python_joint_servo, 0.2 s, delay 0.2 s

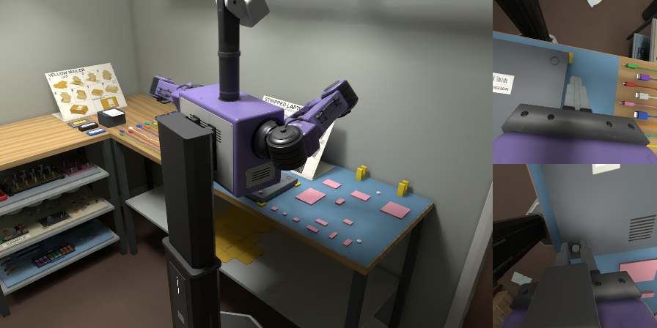R joints 108 -9 58 113 -73 -52 30, 254 101 65, -2 12 -99, 98 17 0, 23. L joints 109 95 46 115 -44 -120 72, 250 423 80, -56 -9 -83, -17 99 1, 0. Torso joints 842. Base. Camera -588 -958 840, 53 72 -45, 81 -59 1
right.servo_j([1.888, -0.164, 1.011, 1.965, -1.276, -0.911, 0.526])
right.gripper.move(0.023)
left.servo_j([1.900, 1.659, 0.798, 2.011, -0.769, -2.102, 1.255])
left.gripper.move(0.000)
torso.move(0.842)
base.move(0.000, 0.000, 0.000)

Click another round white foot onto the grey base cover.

right.servo_j([1.939, -0.212, 1.046, 1.933, -1.129, -1.022, 0.520])
right.gripper.move(0.024)
left.servo_j([1.900, 1.659, 0.798, 2.010, -0.769, -2.101, 1.254])
